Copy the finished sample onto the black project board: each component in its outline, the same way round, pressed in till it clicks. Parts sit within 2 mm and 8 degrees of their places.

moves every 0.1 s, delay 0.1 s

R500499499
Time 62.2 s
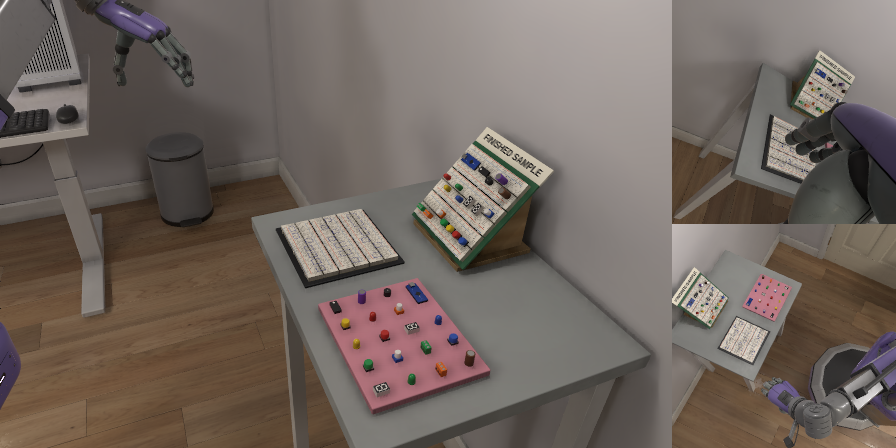C533 R425573474500600500600500507093t515490622i521603619m504605623r487605619l472601598e392535447

Rm500499500
Ri498500500m500485501r500493502l500498501
Ri496500500m500461494r500464501l501481507
Ri495500500m501443477r501442485l504457503
Rm502450466r503440464l509440482
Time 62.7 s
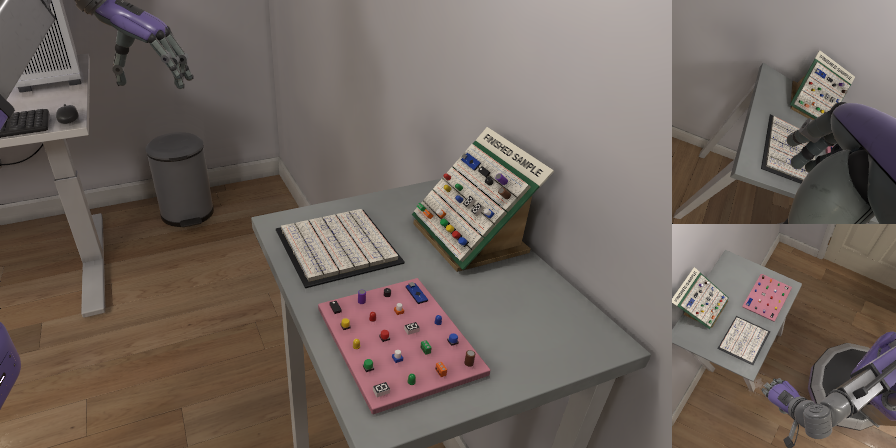C533 R424573474500600500600500507085t515490622i518603619m504577621r487582623l472590604e392535447

Rm502471471r504463462l509453467
Rm501490484r503485473l507476471
Rm501497494l502495487
Rr500499495l501499498
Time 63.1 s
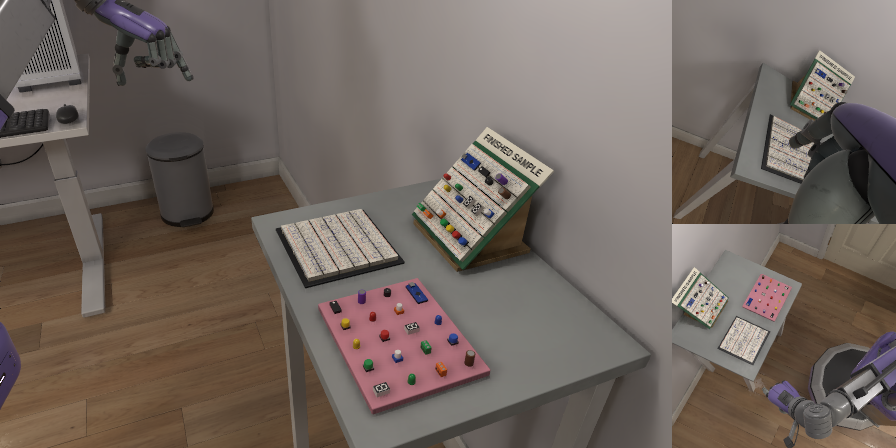C533 R424573474500600500600500507065t515490622i516603619m506537588r491532582l481534575e392535447

Rl501499498 B496500500
Rr500499498 B489500500
Rl501499498 B484500500
Rl501500498 B488500500
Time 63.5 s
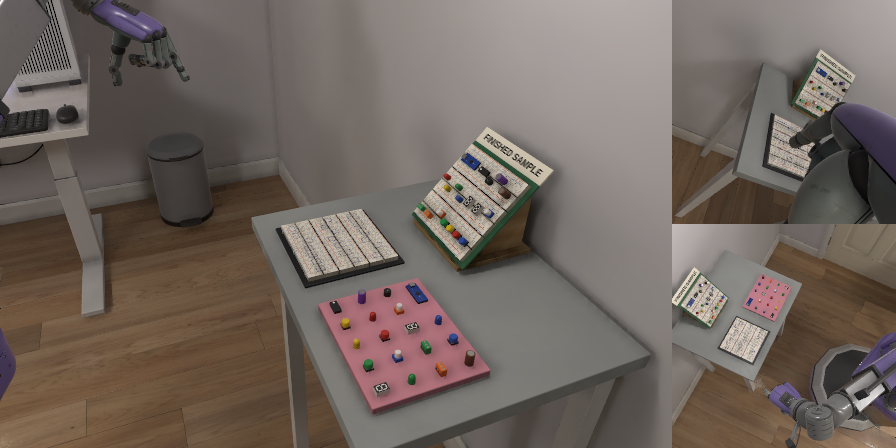C533 R422573474500600500600500507065t515490622i516603619m507536587r491531579l481533572e390535447

Rr500500499
hold
hold
hold
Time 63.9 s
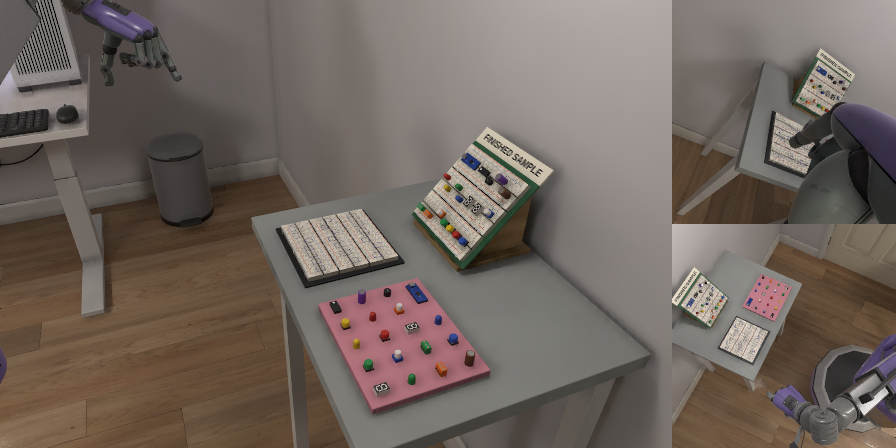C533 R420573474500600500600500507065t515490622i516603619m507536587r491531578l481532570e387535446

R507501496500499500500t500501500
R516504492t500504500i499496501
R526508488500498500500t500508500i499493502
R534511486500497500500t500510500i500491502
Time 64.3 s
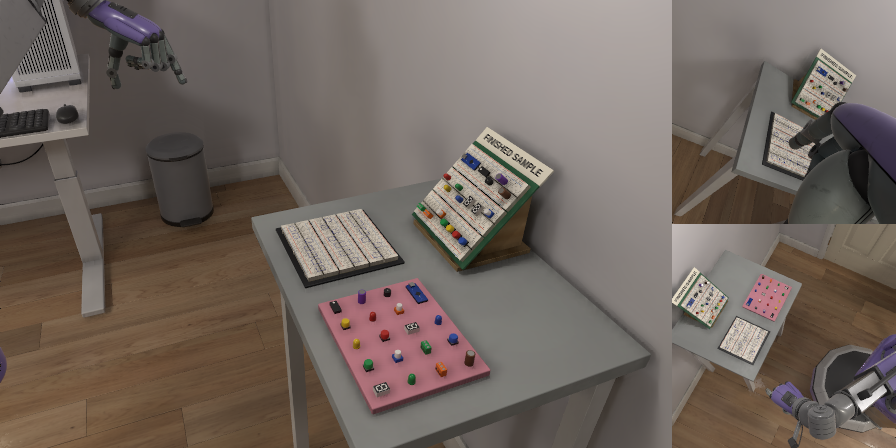C533 R423574472500600500600500509061t515493622i515601619m507536587r491531578l481532570e389535445

R542515483500495500500t500511500i500492502
R547518480500495500500t500505500i500493502
R549521478501495499500t500504500
R549522479501495499500t500511500i500495501m500499498r500500499l501500499
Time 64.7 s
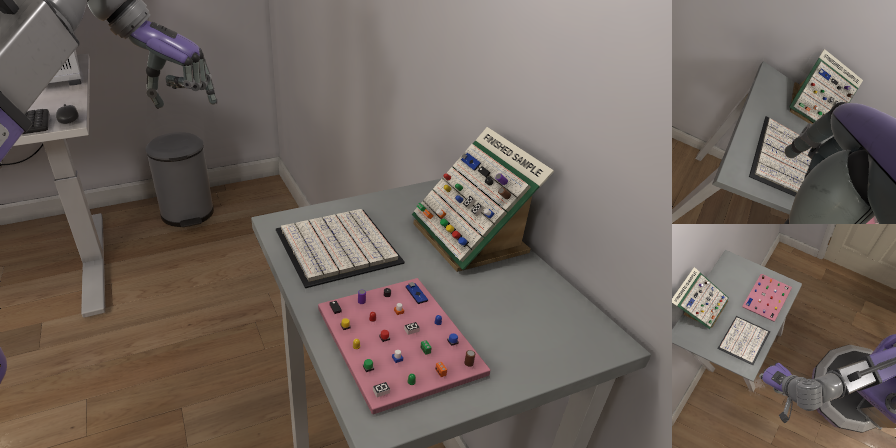C533 R441581466499600499599501515046t515503622i515591622m507536587r491531578l481532570e403541438

R549525479500495499500t500499500i500501500m499500500r499500500l501500500
R548527480500495499500t500499500i500498500r499500500
R547529480500495499500i500501500m500501501r500500501
R545530481501495499500r501500500
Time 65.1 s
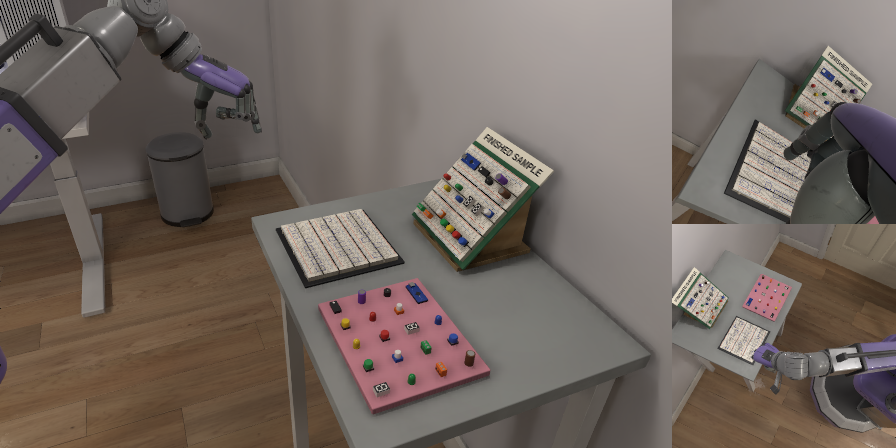C533 R460591458500600500598501522042t515505622i515589622m506536587r491531578l482532570e420550430

R544534481500495499500
R542536482500495499500r500500499
R540538483500495500500
R537539484501496500500
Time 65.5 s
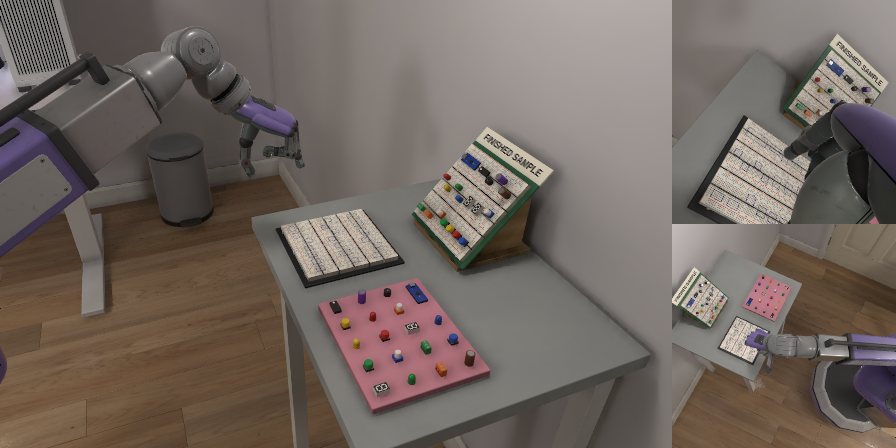C533 R478605452500600500596501529043t515505622i515590622m506537587r492531578l482532570e435561423

R531539486501496499500
R526536488500496499500
R520530491500497499500
R515525493500498499500
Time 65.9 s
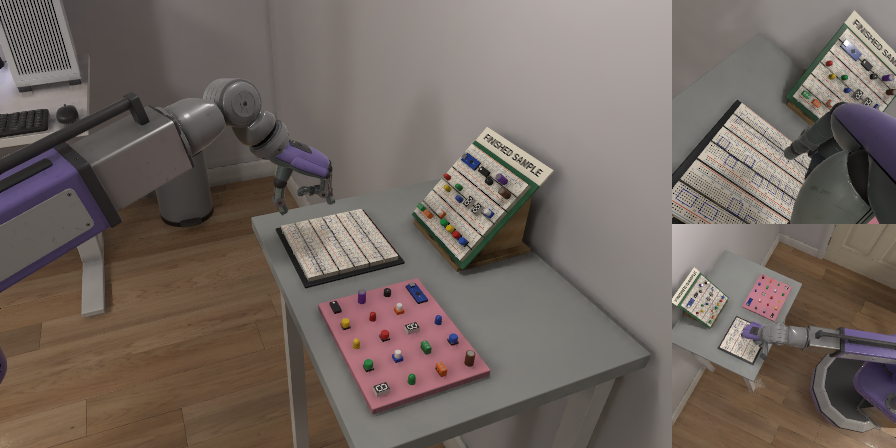C533 R490621447499600500594501535043t515505622i515590622m506537587r491531578l482532570e447574417

R510518495501498499500
R506511497
R503505498500499500500
hold
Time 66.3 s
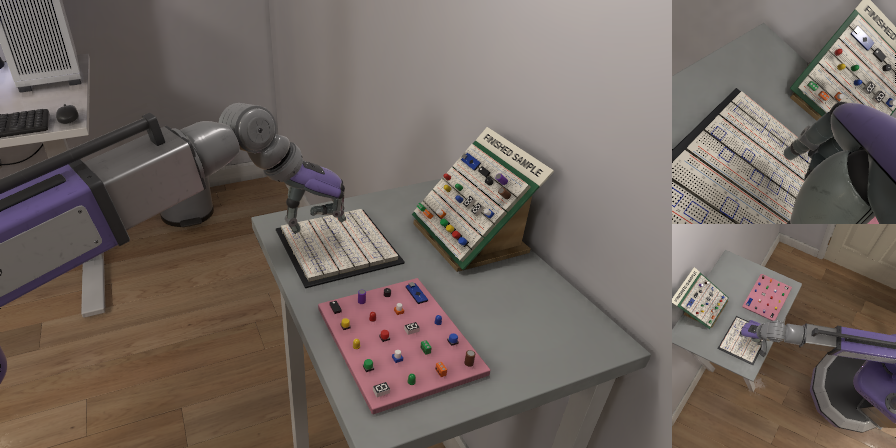C533 R494628445500600500593500537043t515505622i515590622m506537587r491531578l482532570e451581415

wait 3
R499499499
R499498499
hold
R499498499
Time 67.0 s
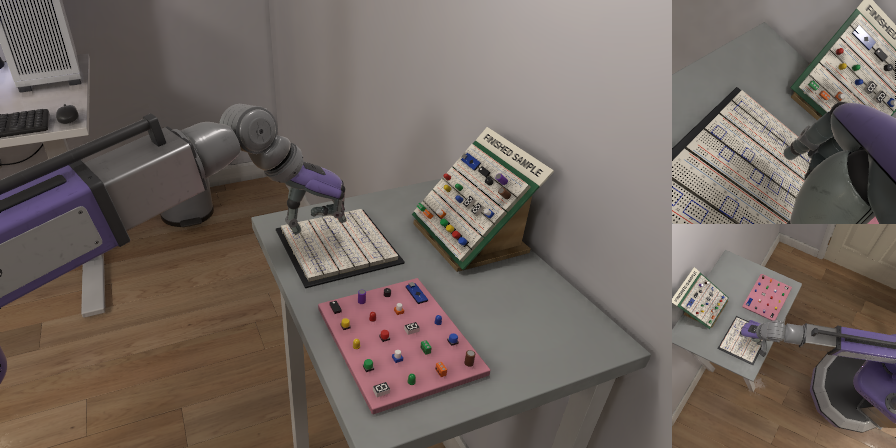C533 R494628445500600500593500537043t515505622i515590622m506537587r491531578l482532570e451581415

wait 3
R504496494t500503500i500497501
R508493488t500506500i500493501
R513493480t500509500i500490501
R518496474t500509500i500489500
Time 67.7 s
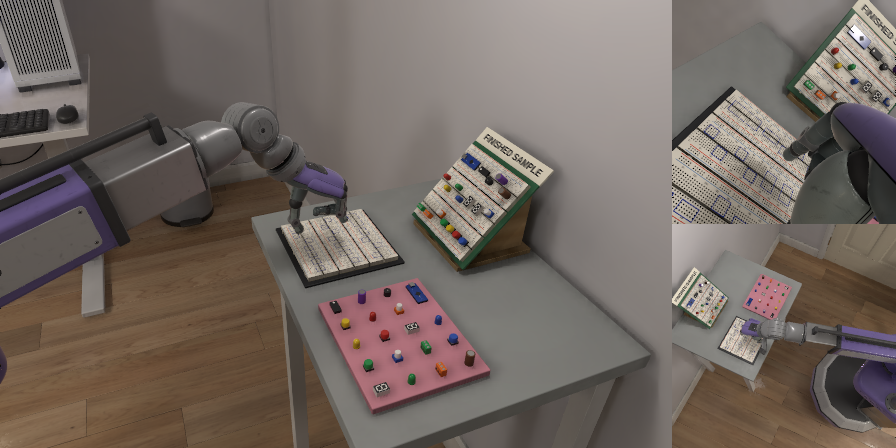C533 R496626443500600500593500537039t515508622i515587623m506537587r491531578l482532570e452580413

R524498466t500507500i500490500
R528499460t500505500i500491500
R531499457500501500500t500504500i500496500
R533499455t500506500i500495500
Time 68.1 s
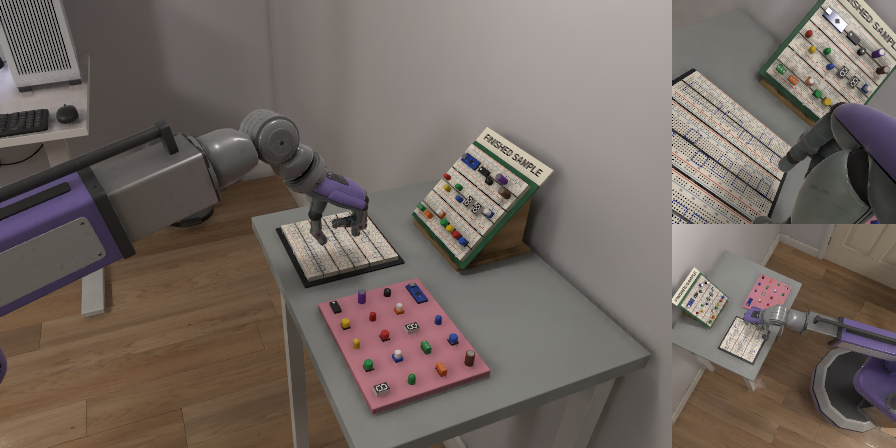C533 R505626431500600500593500537023t515517622i515574623m506537587r491531578l482532570e460579403

R532499455t500507500
R532499454t500499499i500495499
R532499454t500504499i500492499m500499497r500499497l501500499
R532499455t500503500i500501500m500499500r500500499l500500501
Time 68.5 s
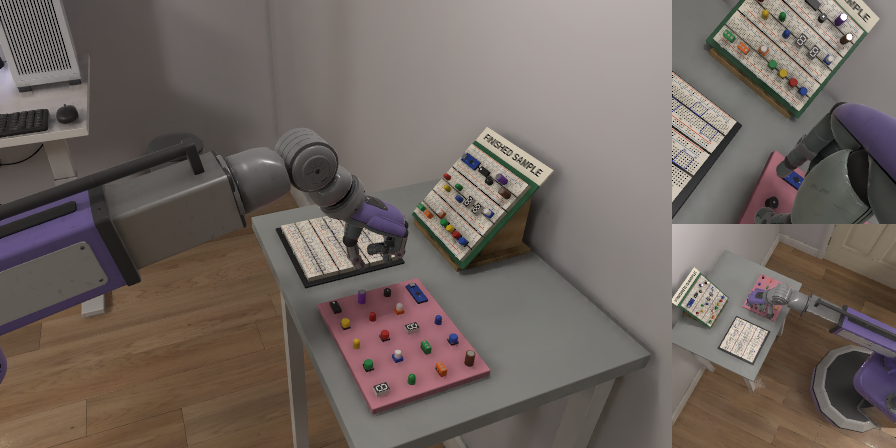C533 R519626413499600500593500537014t515523622i516568623m506537587r491531578l482532570e472579389

R532499455t500503500i500501500m500499500l500500501
R532499455t500507498i500496499m500499498r500500497l501500499
R532499455t500501500i500502500m500501500r500500501l500500501
R530499458m500501501r500500501
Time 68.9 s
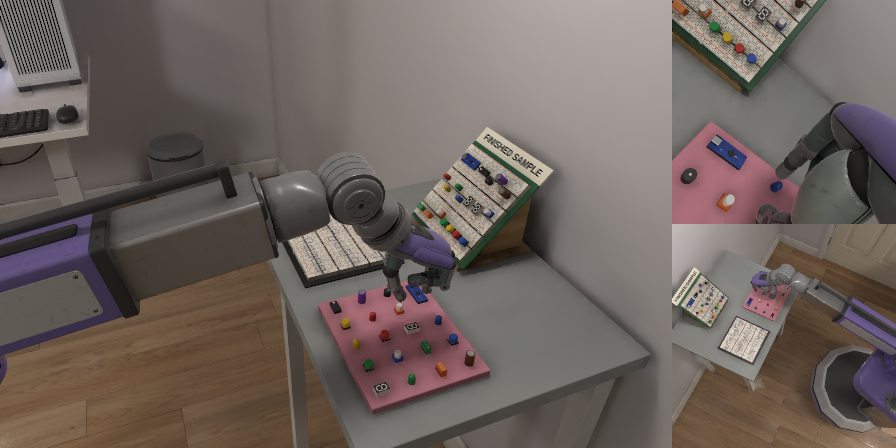C533 R532626395499600500593500537009t515526621i515565622m506536586r491531577l482532570e484579374

R527501462
R522503468
R517507475
R511509482
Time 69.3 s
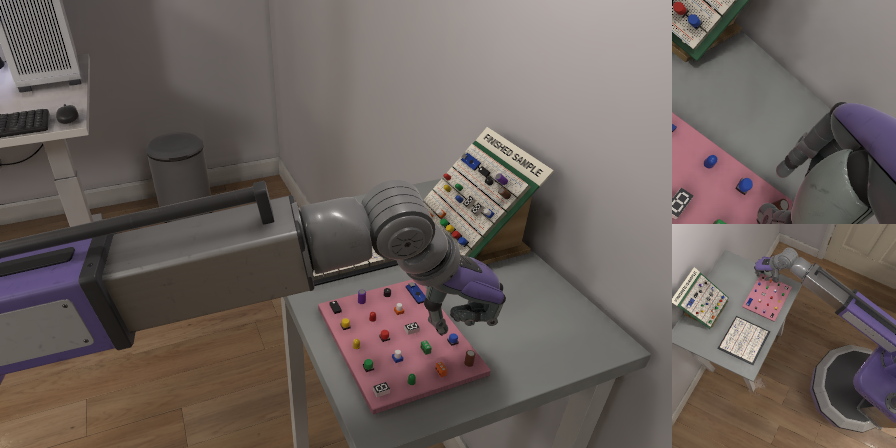C533 R544627380499600500593500537011t515526622i516568623m506537587r491531578l481532571e495579362

R506510490
R502508495
hold
R499500499
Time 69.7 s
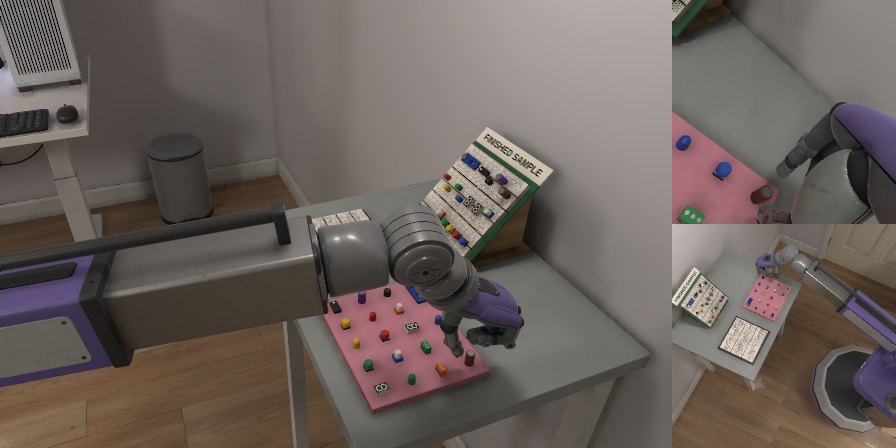C533 R547631376500600500593500537011t515526622i516568623m506537587r491531578l481532571e498583358

hold
hold
R499503500500501500500
R499507501
R500510501
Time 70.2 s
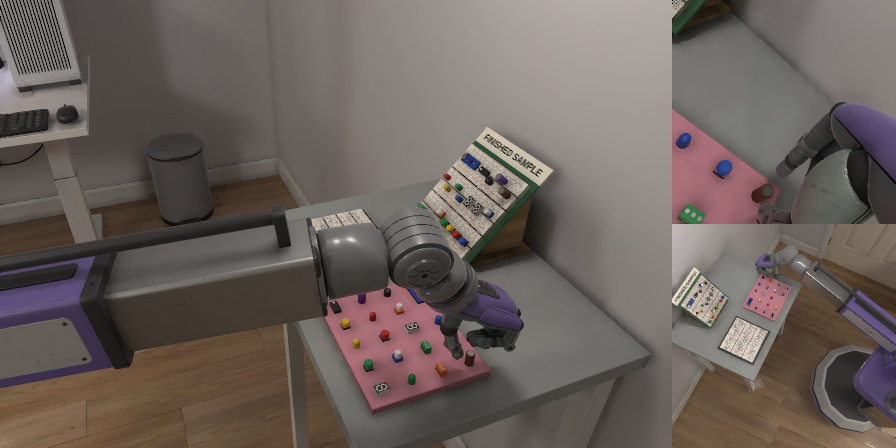C533 R547632376500600500593500536011t515526622i516568623m506537587r491531578l481532571e498584358

R500510500
R499509499
R499508499
R499504499
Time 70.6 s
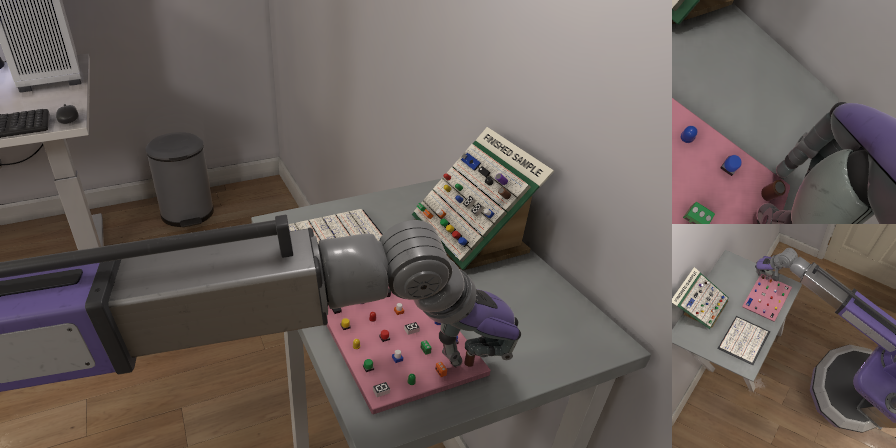C533 R547636376500600500593500536011t515526622i516568623m506537587r491531578l481532571e498587359

hold
hold
R500498500
R500495500
R500495500500500499500
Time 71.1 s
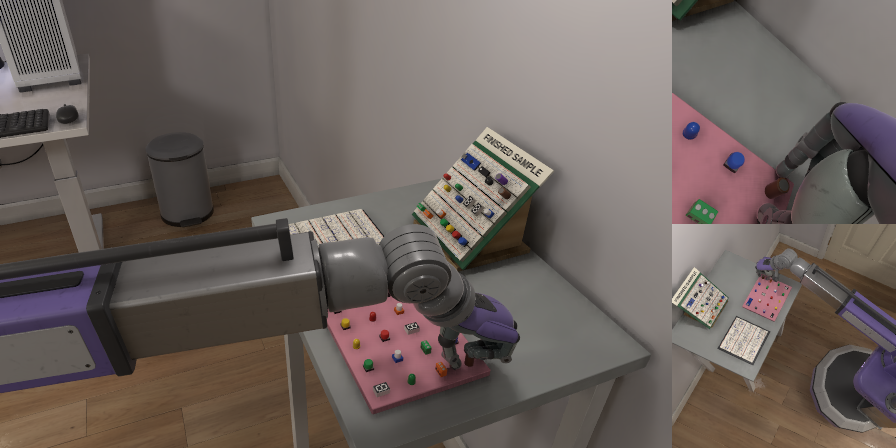C533 R548637376499600500593501536011t515526622i516568623m506537587r491531578l481532571e498588359

hold
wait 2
Rt500503500i500499500
Rt500505500i500496500
Ri501492499
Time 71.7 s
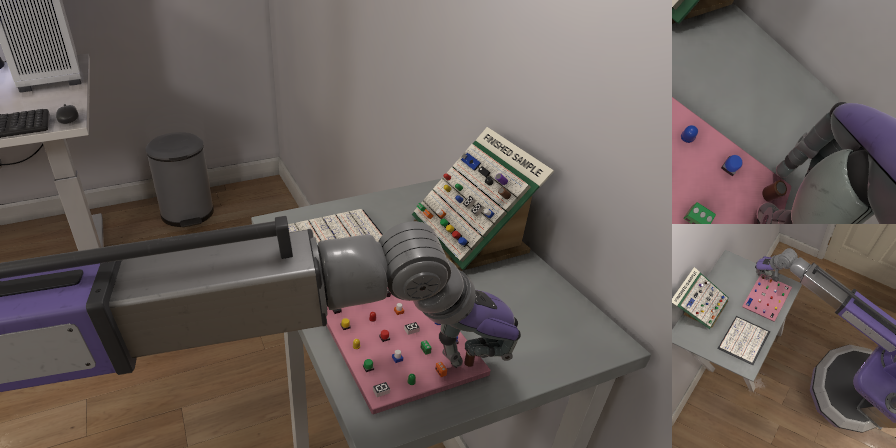C533 R548636376500600500593500536010t515528622i516568623m506537587r491531578l481532571e498587359

Rt500504500i500497500
Rt500504500i500498500
Rt500504500
Ri500497499
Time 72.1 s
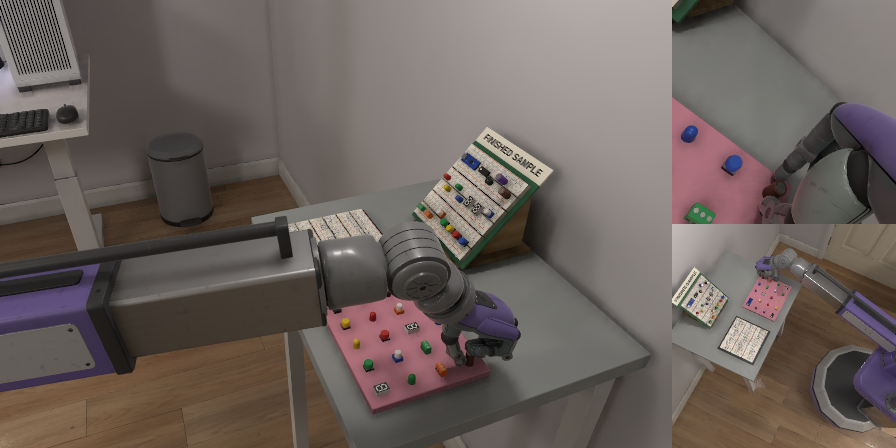C533 R548636376500600500593500536002t515533622i516563622m506537587r491531578l481532571e498587359

Rt500503499i500495499m500499499r500500499l501500499
Rt499500500i499500500m500499500l501501500
Ri499507501
Rt500504499i500502500m500500499r500500499
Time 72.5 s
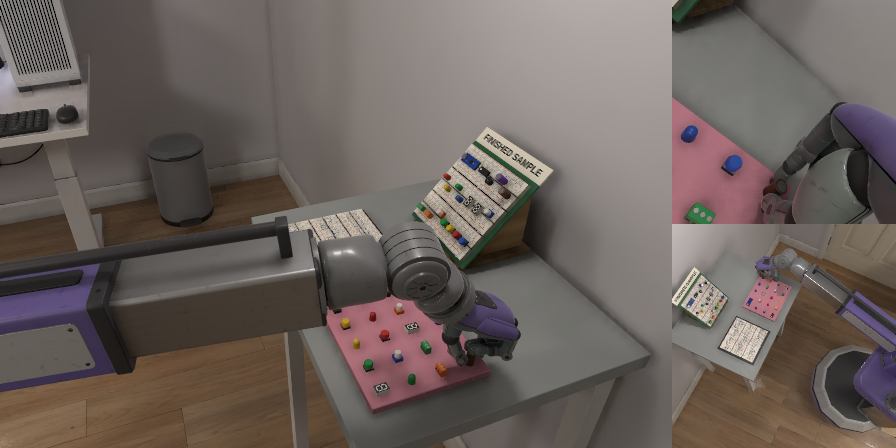C533 R548636376500600500593500536000t515535622i516562622m506536587r492531578l482532570e498587359

R499499499t501511497i501492499m500499496r500499496l501499497
Rt502513496i502487498m500498496l501499496
Rt501511496m500498496r500499496l502499496
Rt501512496i501489497m500498496r500499496l502500496
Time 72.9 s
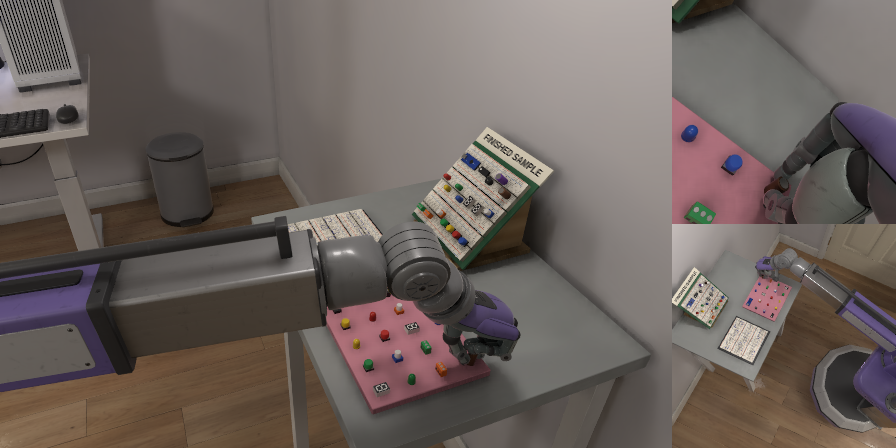C533 R548636376500600500593500536000t515538621i516561622m506534583r492531575l482531567e498587359

Rt501510497i501494499m500498496r500499496l501500496
Rt501508498i501496499m500499496r500499496l501499496
Rt501507498i501497499m500499496r500499496l500499496
Rt500506498i500498499r500499496l500500498
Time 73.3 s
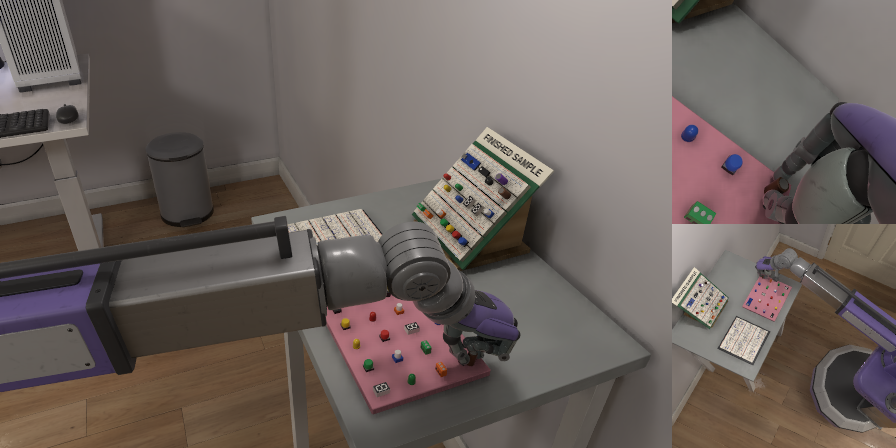C533 R548636376500600500593500536000t515538622i516561622m506533579r492529571l483531562e498587359

Rt500505499i499499500m500500498r500500497l500501501
Ri500498500m500501500r500501500l500501503
R500498499m500501501r500501501l500500504
R500496499m500501502r500500501
